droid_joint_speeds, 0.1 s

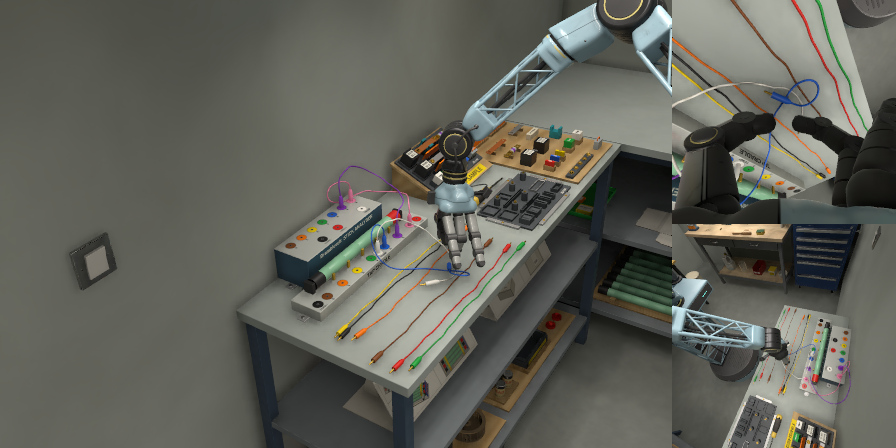R joints 40 56 41 99 144 -43 61, 732 -94 72, -1 17 -99, -69 71 13, 20, tips 0 -23 158, 30 123 158, 0 20 160, -30 124 157. Torso joints 604. Base. Camera 141 1331 1099, 46 -71 -52, -86 -51 -7

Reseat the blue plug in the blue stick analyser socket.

[0.05, 0.10, 0.08, -0.08, 0.02, -0.10, 1.28, 0.87, 0.000, 0.000, 0.000, 0.000, 0.000, 0.000, 0.000, 0.000, 0.000, 0.000, 0.000, 0.000, 0.005, 0.000, 0.000, 0.00]
